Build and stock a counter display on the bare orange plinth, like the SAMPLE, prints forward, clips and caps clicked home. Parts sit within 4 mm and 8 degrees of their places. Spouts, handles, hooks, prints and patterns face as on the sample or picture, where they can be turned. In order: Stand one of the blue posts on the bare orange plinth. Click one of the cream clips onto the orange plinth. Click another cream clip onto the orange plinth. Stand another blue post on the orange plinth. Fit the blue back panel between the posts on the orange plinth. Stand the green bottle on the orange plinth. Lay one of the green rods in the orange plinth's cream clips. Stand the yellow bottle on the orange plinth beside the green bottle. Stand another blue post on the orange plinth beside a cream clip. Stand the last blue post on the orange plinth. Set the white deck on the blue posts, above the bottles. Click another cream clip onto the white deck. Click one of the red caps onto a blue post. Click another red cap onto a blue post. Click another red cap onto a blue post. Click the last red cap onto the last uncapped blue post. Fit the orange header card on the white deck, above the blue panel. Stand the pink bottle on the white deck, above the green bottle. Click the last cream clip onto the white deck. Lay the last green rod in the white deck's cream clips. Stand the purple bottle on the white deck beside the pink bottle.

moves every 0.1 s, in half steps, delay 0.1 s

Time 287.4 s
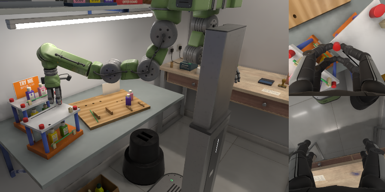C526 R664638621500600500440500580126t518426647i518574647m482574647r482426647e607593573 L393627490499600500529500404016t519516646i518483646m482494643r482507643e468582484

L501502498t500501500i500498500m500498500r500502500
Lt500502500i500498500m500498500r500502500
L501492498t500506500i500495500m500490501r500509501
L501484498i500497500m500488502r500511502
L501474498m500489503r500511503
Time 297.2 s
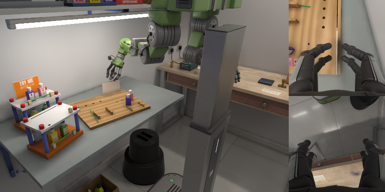C526 R664638622500600500440500580126t518426647i518574647m482574647r482426647e607594573 L448635600461587469439500579026t518521647i518479647m482479647r482521647e499568548

Le501514496
hold
hold
L499522494t500497500i500503500m500503500r500497500
L499546492502500501500t500495500i500505500m500505500r500495500
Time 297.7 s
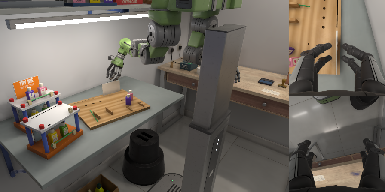C526 R664638622500600500440500580126t518426647i518574647m482574647r482426647e607594573 L447637600461587469439500579025t518521647i518479647m482479647r482521647e499570548

L500558493t500495500i500505500
L500552497t500496500i500505500m500505500r500495500
L500532497t500496499i500507498m500506498r500494498
Lt500499500i500502500m500502500r500498500
Lt500496499i500506498m500506498r500494498
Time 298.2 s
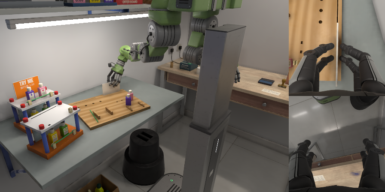C526 R664638622500600500440500580126t518426647i518574647m482574647r482426647e607594573 L447648599460586469439500579011t518514646i518487646m482486646r482513646e499574548

Lt500500501i500498501m500499501r500501501
hold
Li500497501
Lt500501500
L498498496
hold
